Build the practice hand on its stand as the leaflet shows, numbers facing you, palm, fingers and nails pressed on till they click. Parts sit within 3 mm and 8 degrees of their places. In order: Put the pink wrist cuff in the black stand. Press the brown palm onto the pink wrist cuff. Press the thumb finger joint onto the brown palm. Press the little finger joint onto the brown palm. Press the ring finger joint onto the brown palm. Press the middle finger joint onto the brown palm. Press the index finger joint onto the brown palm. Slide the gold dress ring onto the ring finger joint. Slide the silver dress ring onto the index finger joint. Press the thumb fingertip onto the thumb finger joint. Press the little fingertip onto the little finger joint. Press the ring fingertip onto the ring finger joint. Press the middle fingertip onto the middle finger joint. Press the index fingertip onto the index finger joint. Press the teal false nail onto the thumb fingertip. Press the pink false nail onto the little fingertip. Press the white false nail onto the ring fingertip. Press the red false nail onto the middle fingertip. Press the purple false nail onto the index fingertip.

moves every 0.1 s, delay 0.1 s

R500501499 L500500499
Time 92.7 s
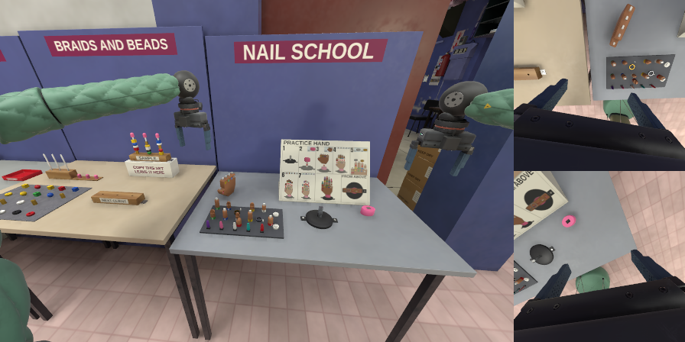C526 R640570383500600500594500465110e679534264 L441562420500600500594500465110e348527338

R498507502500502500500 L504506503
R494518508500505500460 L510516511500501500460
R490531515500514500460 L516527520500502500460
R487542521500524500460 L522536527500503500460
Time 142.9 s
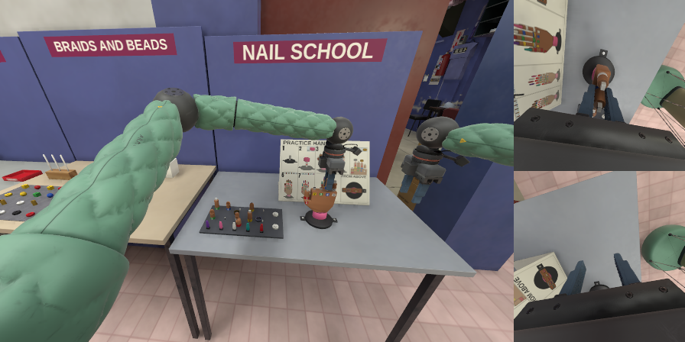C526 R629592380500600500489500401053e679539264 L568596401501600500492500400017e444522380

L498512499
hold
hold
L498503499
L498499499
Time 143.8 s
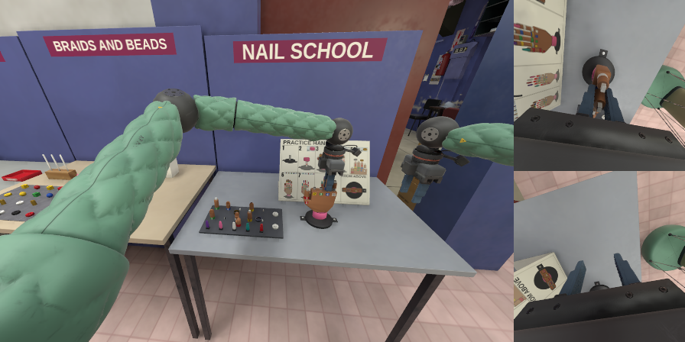C526 R629592380500600500489500401053e679539264 L568597400501600500492500400017e444522380

L498498499500500500517
hold
hold
L499499500
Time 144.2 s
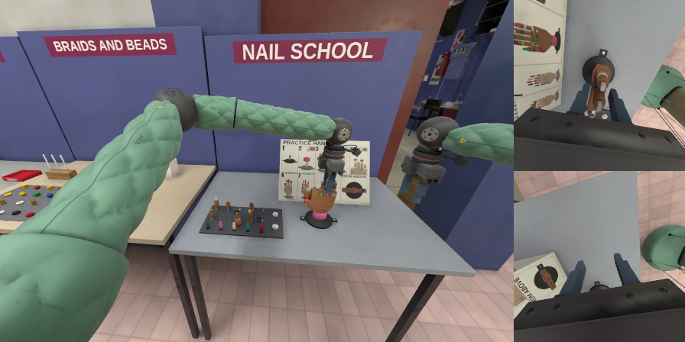C526 R629592380500600500489500401053e679539264 L568596400501600500492500400034e444522380

hold
hold
hold
L496489500
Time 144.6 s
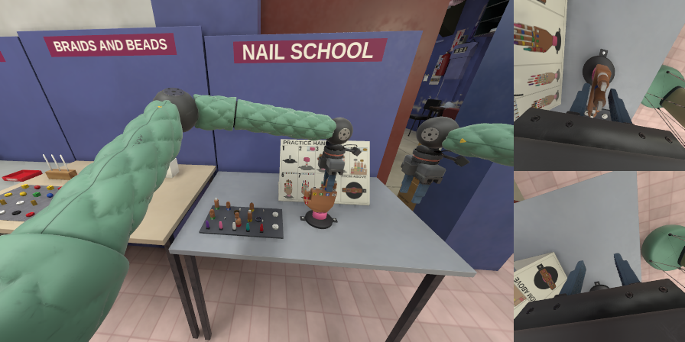C526 R629593380500600500489500401053e679539264 L568596401500600500492500400034e444522380

L490480500
L473482503e477493497
L455491506e462497497
L445498508e453502496
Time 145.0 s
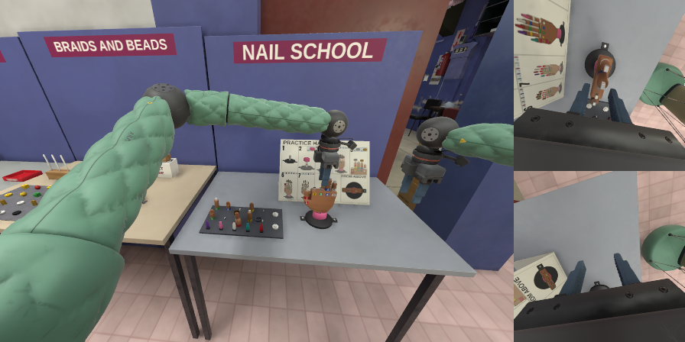C526 R629593380500600500489500401053e679539264 L560590402501600500492500400034e439520379

L446504508e454507496
L448507507e456508495
L447509507e455510494
L447510507e456511492
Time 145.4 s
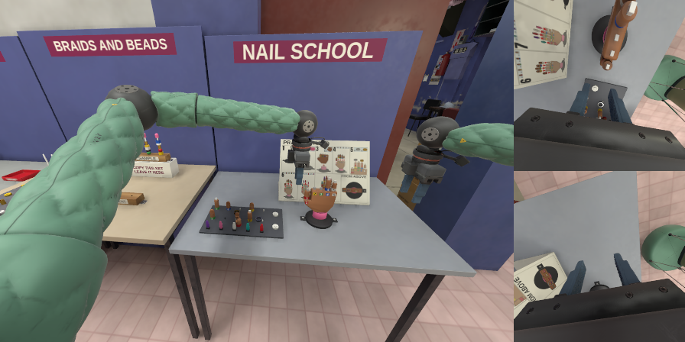C526 R629592380500600500489500401053e679539264 L538591405501600500492501400034e418520376

L447511507e458511491
L447511507e458512489
L448511507e460513488
L448513507e460514487
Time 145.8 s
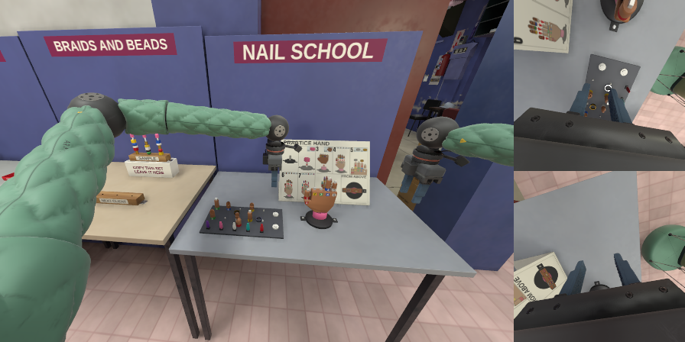C526 R629592380500600500489500401053e679539264 L515596409501600500492500400034e397525372

L448513507e462514486
L448513506500501501500e463516485
L449514507e465516484
L450515506e466516483
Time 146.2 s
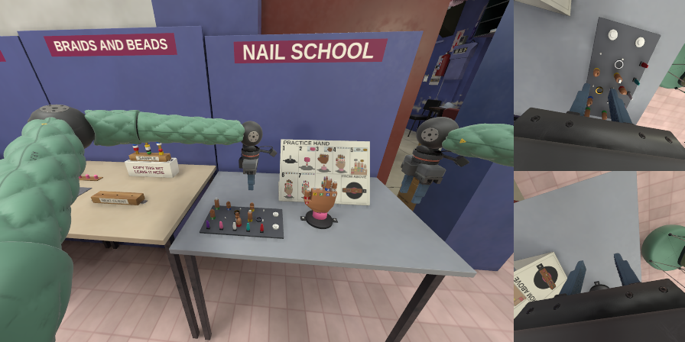C526 R629592380500600500489500401053e680539264 L490602412500600500491500400034e375533363

L449516506e466516481
L449517507e467516480
L451517507e471516481
L455518506e474514482
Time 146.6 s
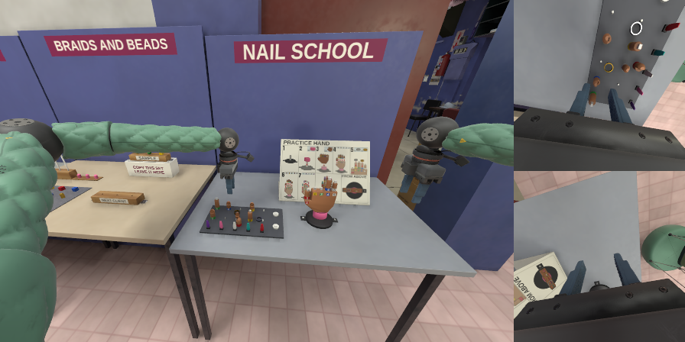C526 R629592380500600500489500401053e680539264 L471608415500600500491500400034e363538356

L461517505
L474513503
L487510500
L496505499
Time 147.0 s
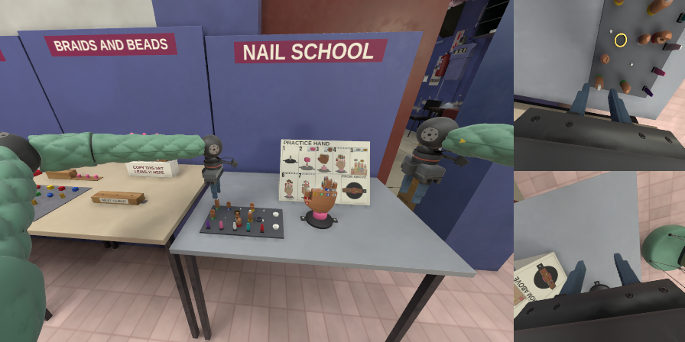C526 R629592380500600500489500401053e680539264 L457615417500600500491500400034e353544348

hold
hold
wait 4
L502500499
L503500499
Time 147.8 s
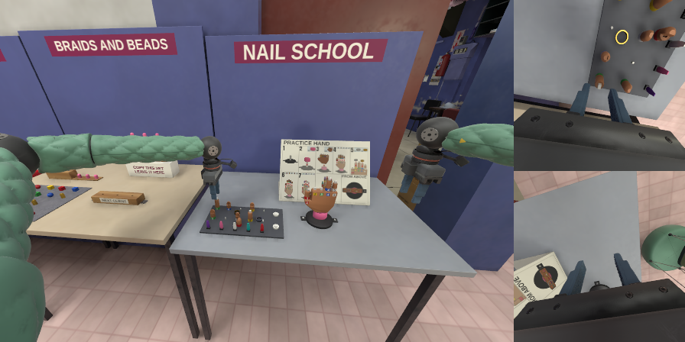C526 R629592380500600500489500401053e680539264 L456616417500600500491500400034e353544348

hold
hold
L500512499
L500524499
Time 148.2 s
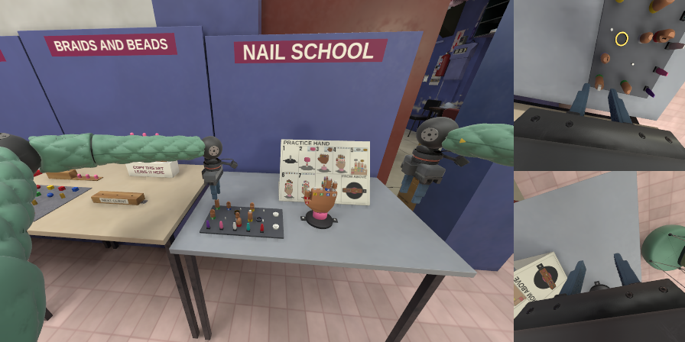C526 R629592380500600500489500401053e680539264 L457616417500600500491500400034e353544348

L500531499e505507506
L500530499e504505505
L500523499
L500514499
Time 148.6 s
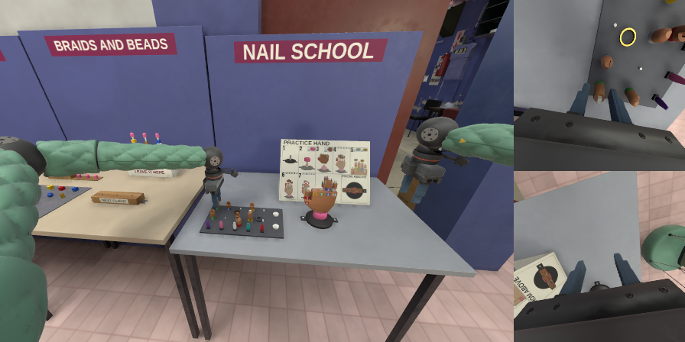C526 R629592380500600500489500401053e680539264 L457628417500600500491500400034e354547350

L500506499
hold
hold
L500500499500500500466
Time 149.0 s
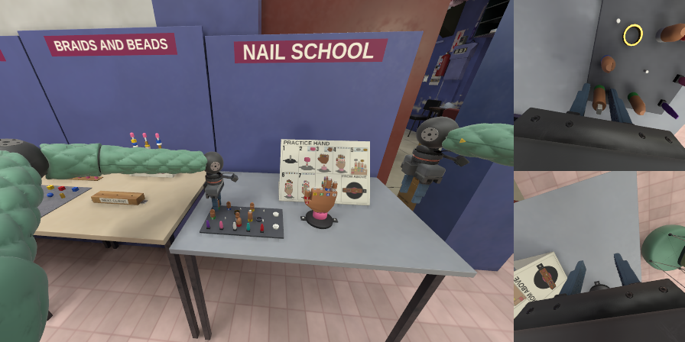C526 R629592380500600500489500401053e680539264 L457631417500600500491500400034e354548350

hold
hold
hold
hold
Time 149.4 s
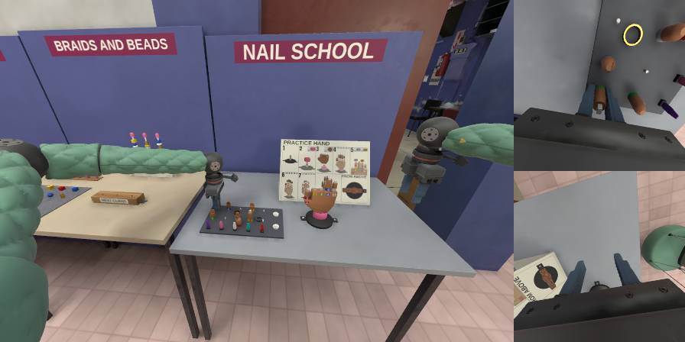C526 R629592380500600500489500401053e680539264 L457631417500600500491500400018e354548350

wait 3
L501487499
L502473498
L511463497e507487504
L523461496e515482510
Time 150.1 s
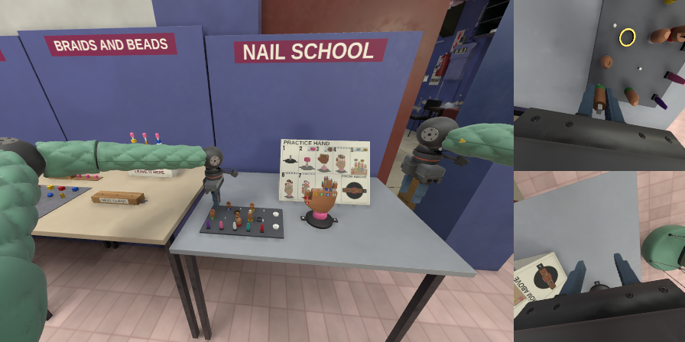C526 R629592380500600500489500401053e680539264 L459622417500600500491500400018e354546349

L536464494e524480517
L545471492e532480522
L549476491
L551478491
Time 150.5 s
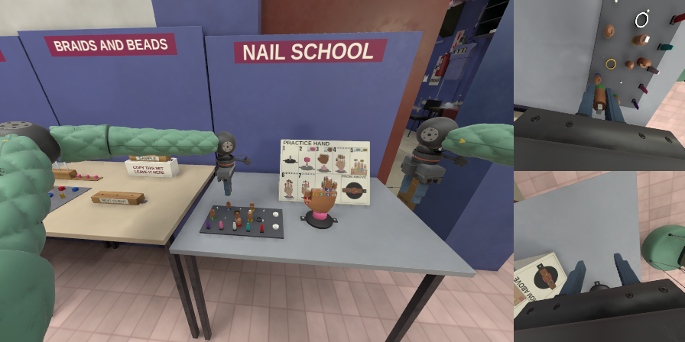C526 R629592380500600500489500401053e680539264 L474610415500600500491500400018e361539355

L550479492e538483522
L550481492e540482521
L551482491e541484520
L551483491e544487520
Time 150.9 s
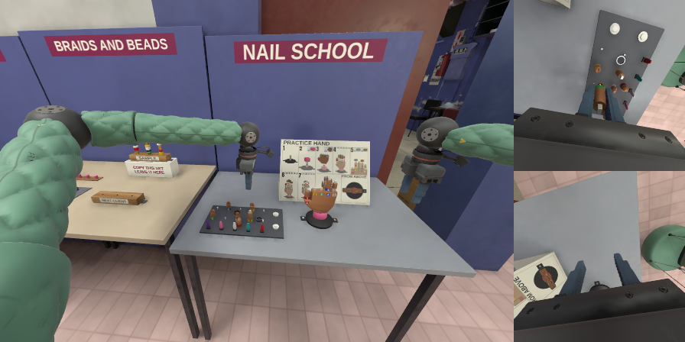C526 R629592380500600500489500401053e679539264 L495601412500600500491500400018e377532364

L551483491e545486518
L552484491e548486517
L551485491e547487515
L551485492e548489514
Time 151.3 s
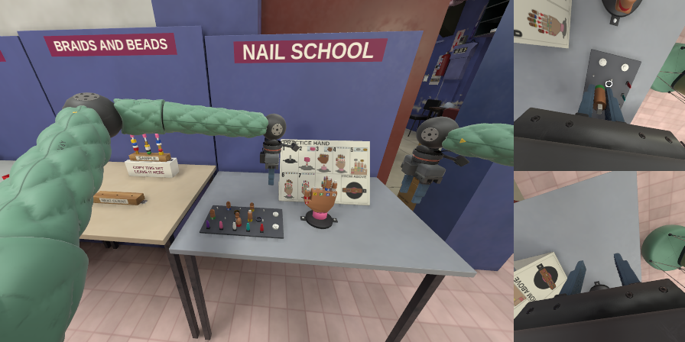C526 R629592380500600500489500401053e679539264 L518594408500600500491500400018e395525371

L551486491e548491512
L551487491e549492510
L551488492e550492508
L551488492e551493507
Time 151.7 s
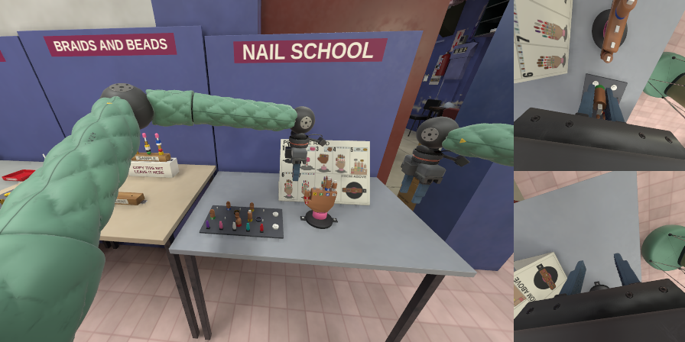C526 R629592380500600500489500401053e679539264 L540587405500600500491500400018e415519375

L548491491e548496506
L543495492e544498504
L529499495
L515502497
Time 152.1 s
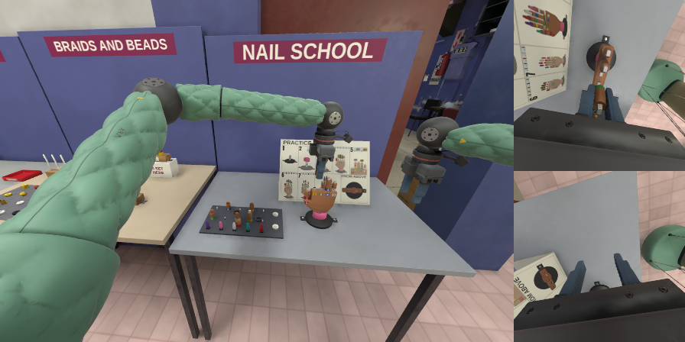C526 R629593380500600500489500401053e679539264 L560584402499600500491500400018e435516377

L505502499
hold
hold
hold
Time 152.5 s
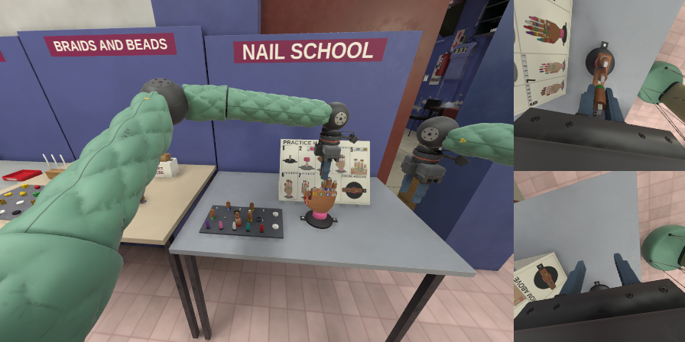C526 R629592380500600500489500401053e679539264 L563585401500600500491500400018e439517378

hold
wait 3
L497501499
L496501500
hold
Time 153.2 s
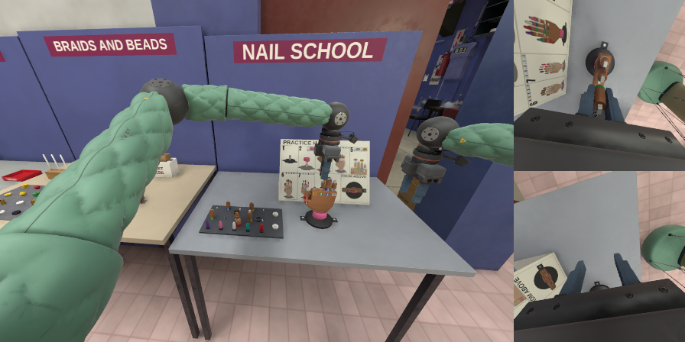C526 R629592380500600500489500401053e679539264 L562585401500600500491500400018e439517378

hold
L499500499
hold
L499503499
L499511499
L499519499
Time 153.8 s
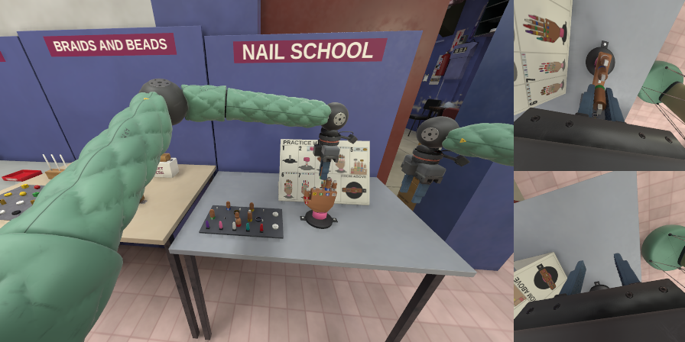C526 R629592380500600500489500401053e679539264 L562586401500600500491500400018e439518378

L498520499e504510504
L498517499e504507503
L499512499e504507503
L499510499e505508503
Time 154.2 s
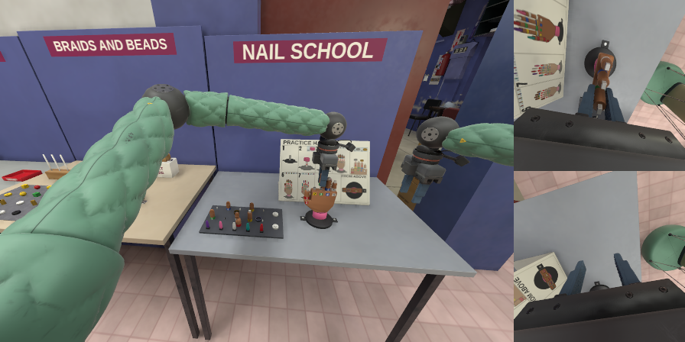C526 R629593380500600500489500401053e679539264 L562593401500600500491500400018e439520379

L499509500e503507502
L499509500e503507502
L499511500e504508503
L499512500e503508503
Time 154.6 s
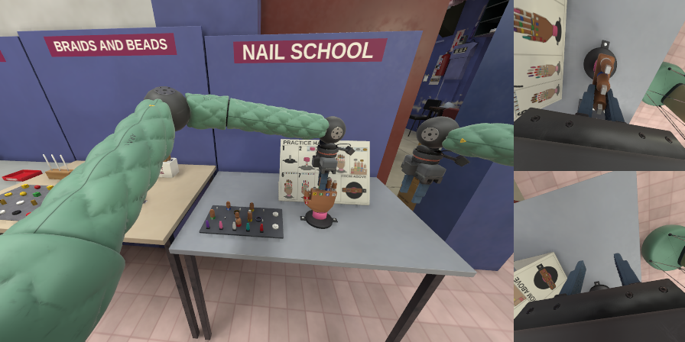C526 R629592380500600500489500401053e679539264 L562596401500600500491500400018e439521380

L499512500e503506502
hold
hold
L499503500
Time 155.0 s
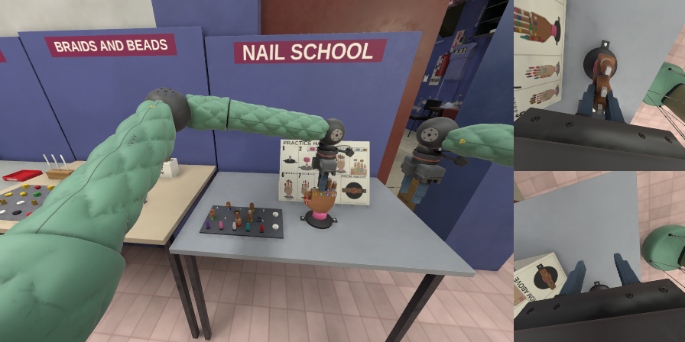C526 R629593380500600500489500401053e679539264 L562597402500600500491500400018e440522380

L499499499
L499498499
hold
hold
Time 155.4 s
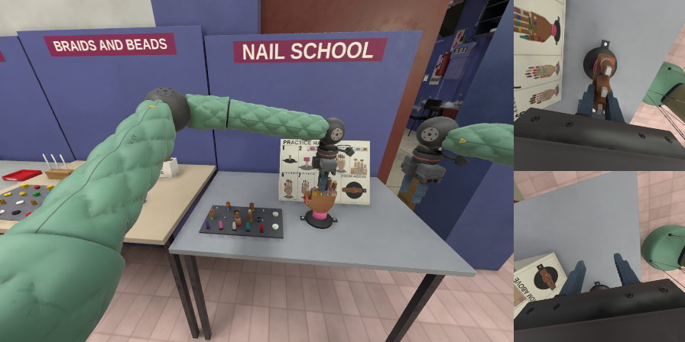C526 R629592380500600500489500401053e679539264 L562597401500600500491500400018e439522380

hold
L499498500500501500516
hold
hold
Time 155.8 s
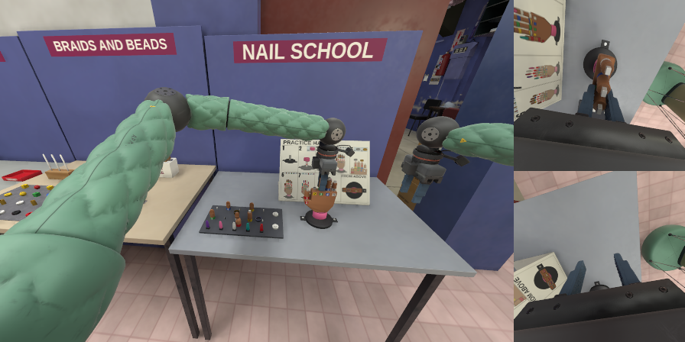C526 R629592380500600500489500401053e679539264 L562597401500600500490500401020e439522380

L498499499
hold
hold
hold
L494491499
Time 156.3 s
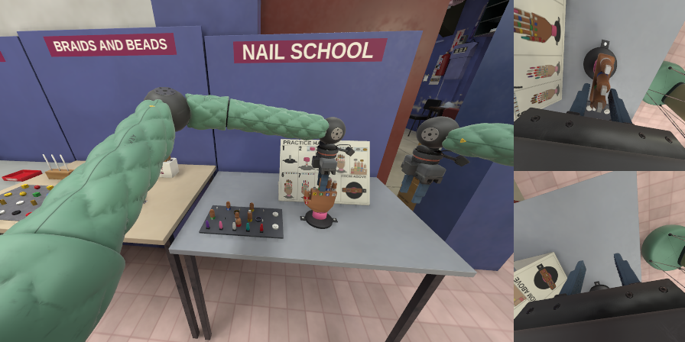C526 R629592380500600500489500401053e679539264 L562596401500600500490500401034e439522380

L487484499
L470490498e473497497
L453504497e459501496
L445513497e451506495
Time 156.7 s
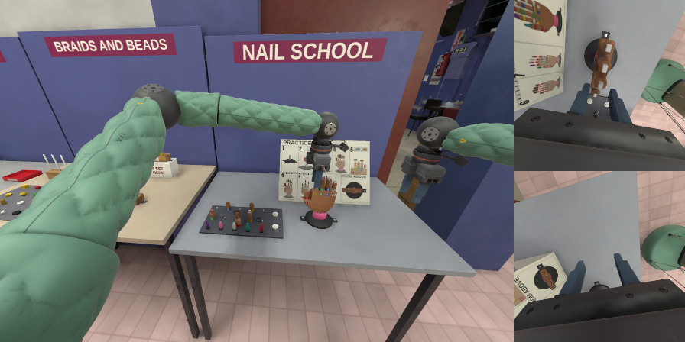C526 R629593380500600500489500401053e679539264 L553593401500600500490500401034e433520379

L446516497e452512495
L448518496499499500500e454514494
L448520496e455514492
L449520497e455513490
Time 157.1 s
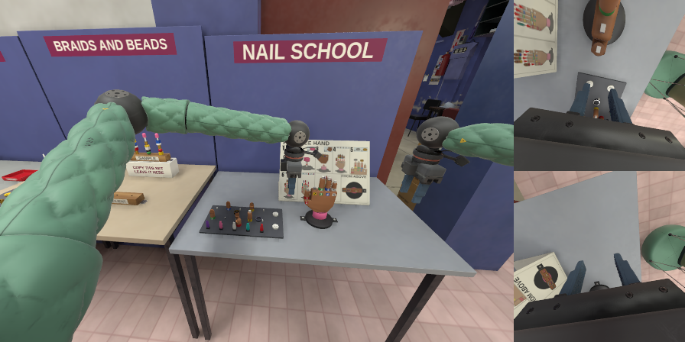C526 R629592380500600500489500401053e679539264 L530599399500600500491500400034e411523376

L449521497e457515489
L449522496e456516487
L451523496e459516486
L453523497
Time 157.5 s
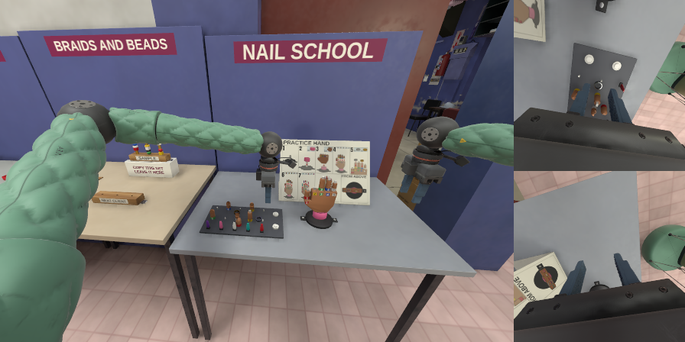C526 R629592380500600500489500401053e679539264 L509608398501600500491500400034e391529370

L460521497
L473517498
L487511499
L495505499
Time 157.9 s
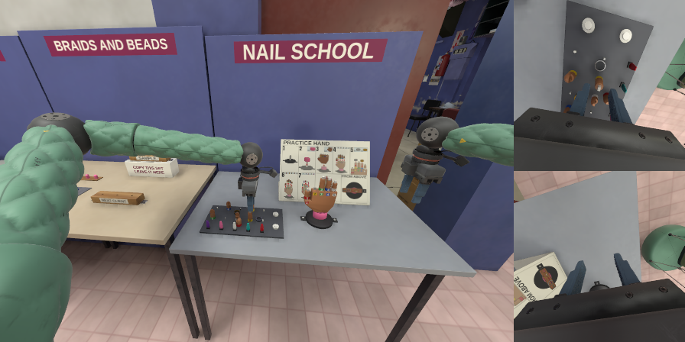C526 R629592380500600500489500401053e680539264 L495616398500600499491500400034e376536364

hold
L500500499
hold
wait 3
L502500499
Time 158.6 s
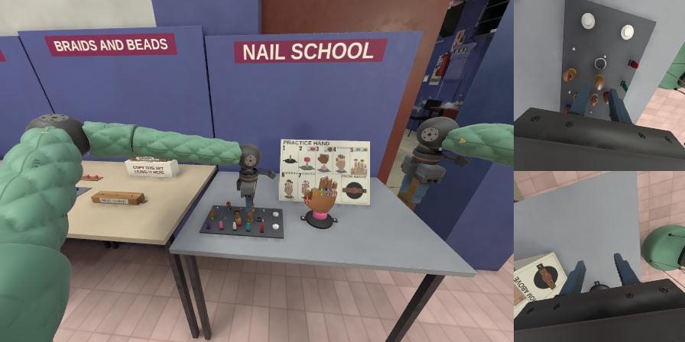C526 R629592380500600500489500401053e679539264 L494617398500600499491499400034e375537364

hold
hold
hold
L499512499501500500500e504502503
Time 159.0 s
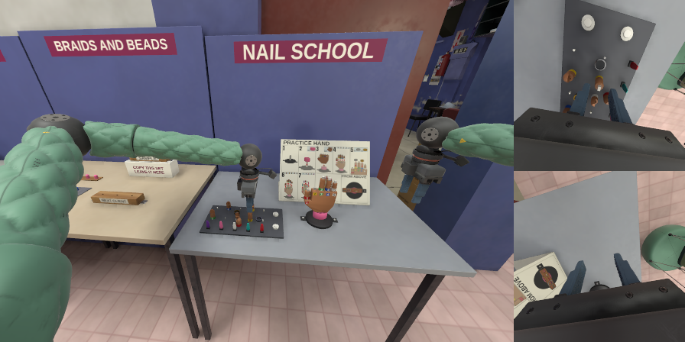C526 R629592380500600500489500401053e679539264 L494617398500600499491499400034e376536364

L499523499e506507505
L500528499e506510506
L500529499e506511506
L500521499
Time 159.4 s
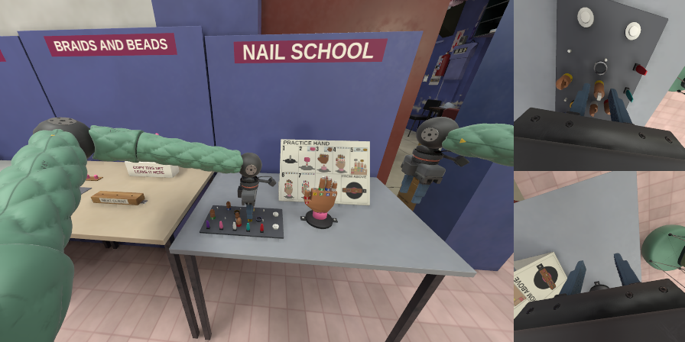C526 R629592380500600500489500401053e679539264 L494626398500600500491500400034e377539365

L499513499
L499505499
L500502499
hold
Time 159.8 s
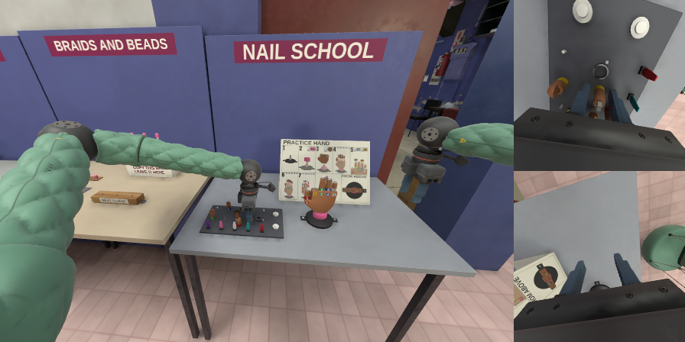C526 R629592380500600500489500401053e679539264 L494631397500600500491500400034e377541366

L500500499500500500466
hold
hold
hold
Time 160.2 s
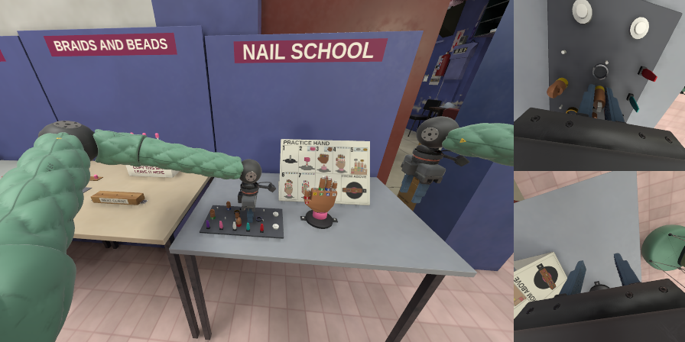C526 R629592380500600500489500401053e679539264 L494631397500600500491500400018e377541366

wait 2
L500489499
L502477500
L513468500e510485503
L525466501e523481509
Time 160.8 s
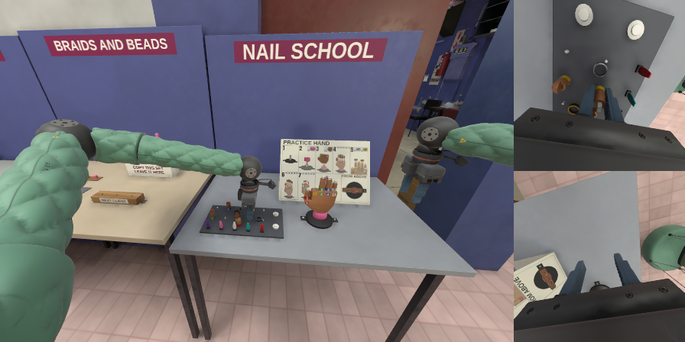C526 R629592380500600500489500401053e680539264 L495625398500600500491500400018e378538366

L535466502e532481513
L540468501e537483514
L541471501e539485514
L542472502e540485513
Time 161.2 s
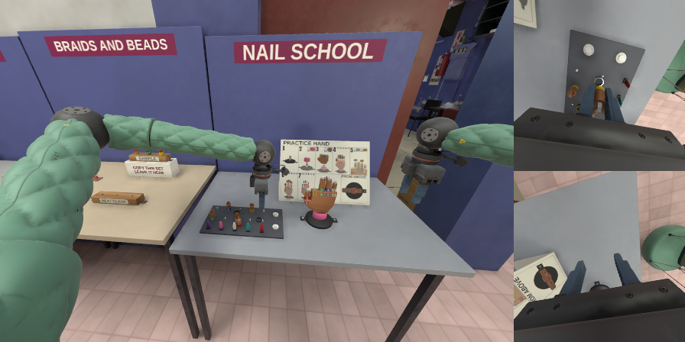C526 R629593380500600500489500401053e679539264 L508612398500600500491500400018e388532370

L542473502e541485512
L543474502e542487511
L543475502e542487509
L544475502e544487508
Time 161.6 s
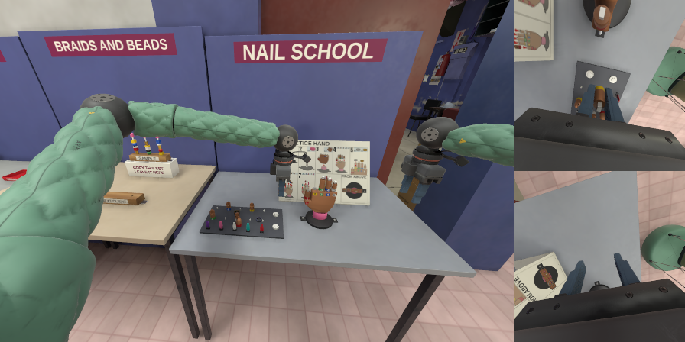C526 R629593380500600500489500401053e679539264 L526600400500600500491500400018e404525374

L543475502e543489507
L542476502e543491506
L540480502e540492504
L535484502e536495503
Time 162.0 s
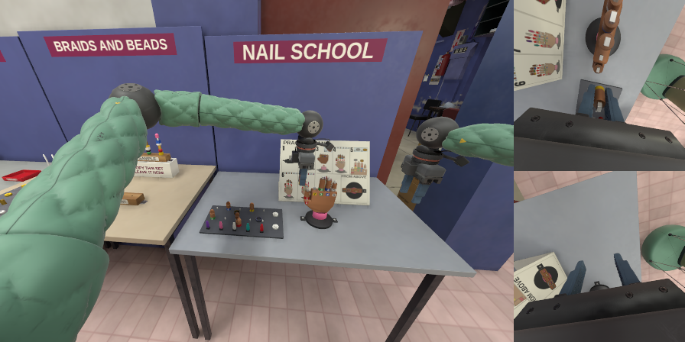C526 R629593380500600500489500401053e679539264 L545590401500600500491500400018e422519377

L523491501e524498502
L513497500
hold
hold
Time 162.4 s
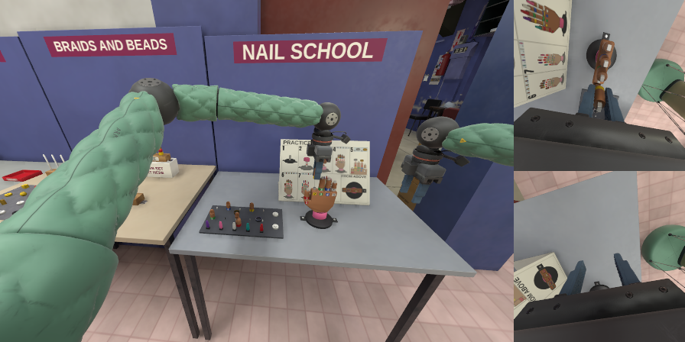C526 R629592380500600500489500401053e679539264 L557585401500600500491500400018e433517377

L499500499500500499500
hold
hold
hold
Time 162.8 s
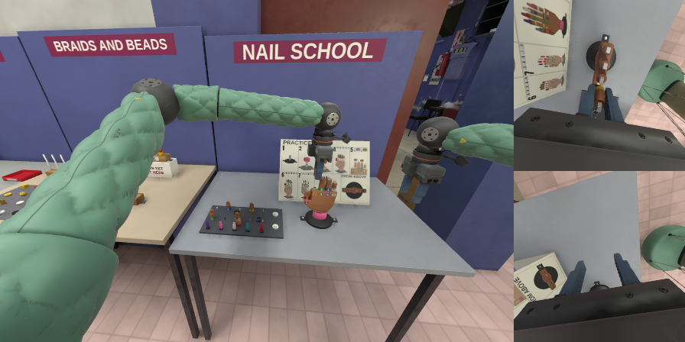C526 R629592380500600500489500401053e679539264 L557585401501600500491500400018e433517377

hold
L498500500
L497500500
hold
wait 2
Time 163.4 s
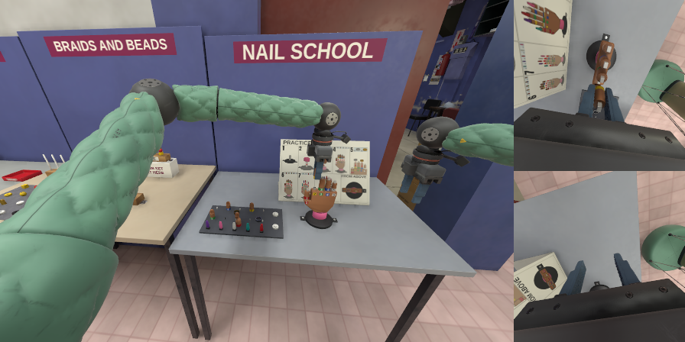C526 R629592380500600500489500401053e679539264 L557585402501600500491500400018e433517377

L498510500
L498519500
L498521499
L499519499e505508503
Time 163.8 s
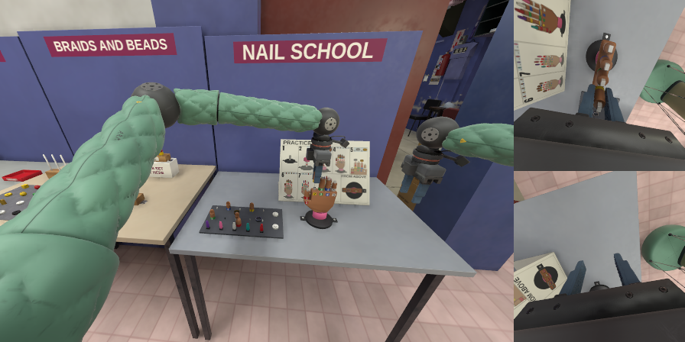C526 R629592380500600500489500401053e679539264 L556590402500600500491500400018e433519378

L499514499
L499510499
L499508500
L498509499
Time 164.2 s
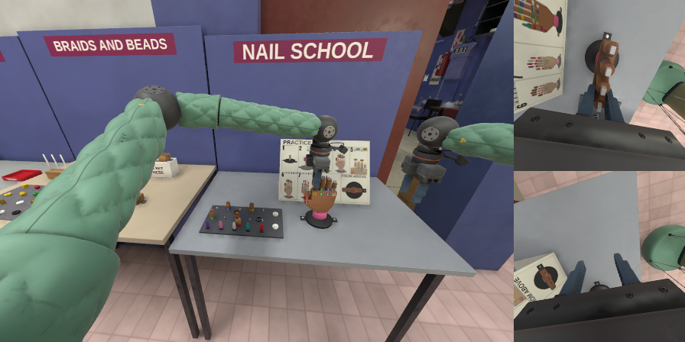C526 R629592380500600500489500401053e679539264 L556595402501600500491500400018e433521379

L498511499
L498513499
hold
hold
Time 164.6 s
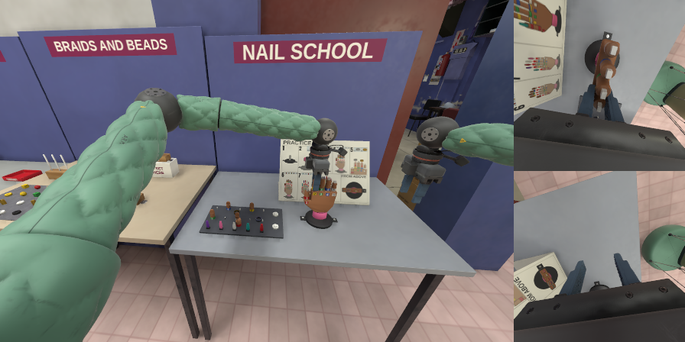C526 R629592380500600500489500401053e679539264 L557597402501600501491501400018e433522380

hold
L498503499
L498499499
L498498499
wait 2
